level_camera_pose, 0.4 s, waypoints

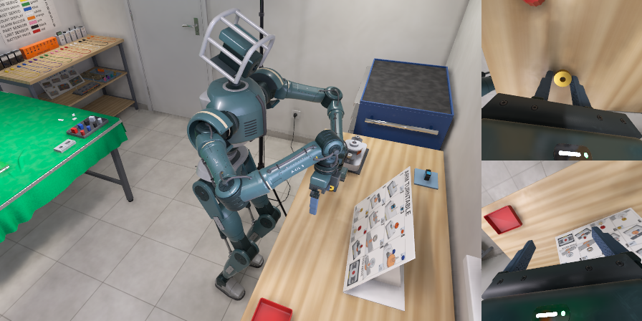R 225 725 729, 0 100 0, 51 0 86, 110. L 377 1025 1099, -1 100 1, 88 1 -47, 35. Base. Camera 1037, -2 61 79, 100 3 0
R556681432500600500551500586110 L594756525499600501588501453035 B500500500

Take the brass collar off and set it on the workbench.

L595756525500600501588501453057
